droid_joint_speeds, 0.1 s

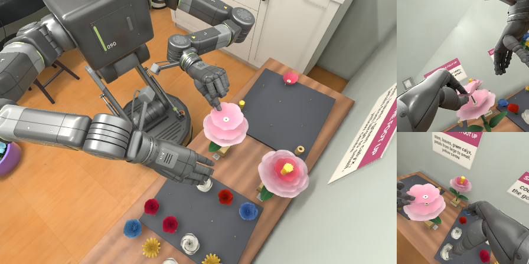R joints -61 145 75 76 116 -51 19, 624 -102 224, -14 31 -94, 91 41 0, 96, tips 15 -12 123, 21 106 124, 4 106 125, -13 107 122, -28 104 102. L joints 76 31 -72 125 -10 -87 82, 564 52 232, 78 -13 -61, -62 -8 -78, 0, tips 15 -37 125, 17 -50 125, 7 -44 68, -10 -41 60, -22 -41 55. Torso joints 198. Base. Camera 806 -193 747, -38 26 -89, 64 77 -5

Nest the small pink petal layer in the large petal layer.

[0.00, 0.00, 0.00, 0.00, 0.00, 0.00, 0.00, 0.00, 0.000, 0.000, 0.000, 0.000, 0.000, 0.000, 0.000, 0.000, 0.000, 0.000, 0.000, 0.000, 0.000, 0.000, 0.000, -0.04, 0.00, -0.02, -0.01, -0.05, 0.02, 0.02, 1.00, 0.000, 0.000, 0.000, 0.000, 0.000, 0.000, 0.000, 0.000, 0.000, 0.000, 0.000, 0.000, 0.000, 0.000, 0.000, 0.000, 0.000, 0.000, 0.00]
